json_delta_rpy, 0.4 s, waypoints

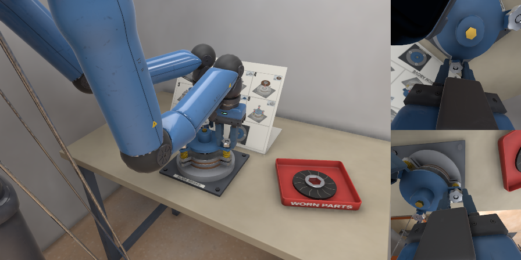R 446 -190 118, -1 0 -100, 24 -97 0, 32. L 498 -68 117, 0 0 -100, -68 73 0, 32. Base. Camera -140 -574 586, 65 56 -52, 63 -77 -4

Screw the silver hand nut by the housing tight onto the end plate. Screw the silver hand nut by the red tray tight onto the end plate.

{"right": {"position": {"x": 2.8, "y": -0.3, "z": -0.4}, "rotation": {"roll": 0.2, "pitch": -0.5, "yaw": -51.6}, "grip": 0.00}, "left": {"position": {"x": 0.1, "y": 0.0, "z": 0.8}, "rotation": {"roll": 0.0, "pitch": 0.0, "yaw": -51.5}, "grip": 0.01}, "base": {"forward": 0.2, "left": 0.0, "turn_left": 0.0}}
